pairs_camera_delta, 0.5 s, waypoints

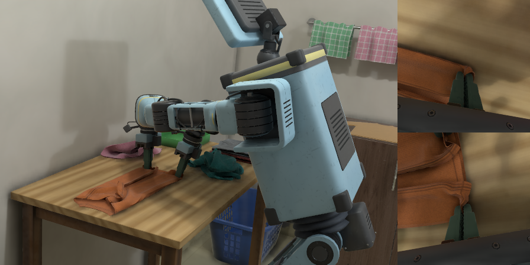R -70 147 1919, -34 91 22, 41 -7 91, 3. L -188 122 1969, -4 99 13, 42 -10 90, 3. Base. Camera 1461, 8 -96 -26

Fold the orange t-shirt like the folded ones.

R: position x=-5 y=-39 z=-29 rotation rx=+3.3 ry=+1.2 rz=-1.4 grip=-3 | L: position x=-7 y=-41 z=-30 rotation rx=+3.0 ry=+0.7 rz=-1.4 grip=-1 | base forward=+0 left=+0 turn_left=+0.0
